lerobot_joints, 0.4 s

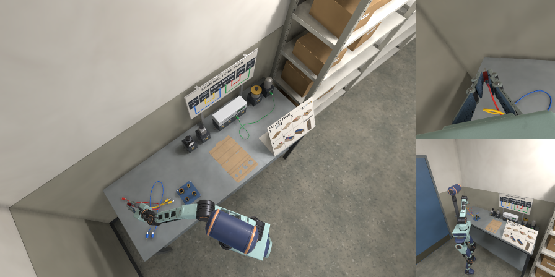R joints -88 45 21 84 -104 28 105, -54 789 1107, 13 83 -54, 99 -16 0, 14. Torso joints 428. Base. Camera -80 149 2737, 35 16 -92, 30 -95 -6
{"j1.pos": -88.2, "j2.pos": 44.7, "j3.pos": 21.4, "j4.pos": 84.3, "j5.pos": -104.0, "j6.pos": 27.8, "j7.pos": 105.2, "grip.pos": 10, "t1.pos": 427.9, "forward.pos": 0.0, "left.pos": 0.0, "turn_left.pos": 0.0}

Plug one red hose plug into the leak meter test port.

{"j1.pos": -82.6, "j2.pos": 30.5, "j3.pos": 23.6, "j4.pos": 91.1, "j5.pos": -97.0, "j6.pos": 22.6, "j7.pos": 96.7, "grip.pos": 0, "t1.pos": 427.9, "forward.pos": 0.0, "left.pos": 0.0, "turn_left.pos": 0.0}
